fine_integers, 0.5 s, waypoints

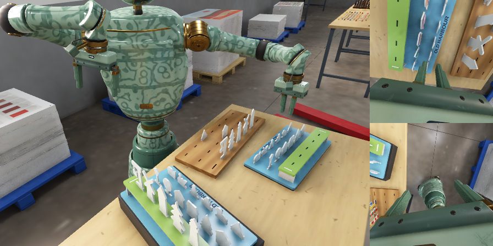R 438 -105 312, 2 -16 -99, -28 -95 15, 110. L 328 569 143, 1 1 -100, -68 -73 -1, 22. Base. Camera 1195 155 627, -86 1 -52, 3 100 -3
43791,-10537,31206,29514,-4253,676,11000,32757,56875,14287,-29123,11495,-76,2209,0,0,0

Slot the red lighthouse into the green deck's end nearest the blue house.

43798,-10537,31210,29521,-4252,683,11000,34288,38711,12733,-29673,10295,-4,2209,2,6,1
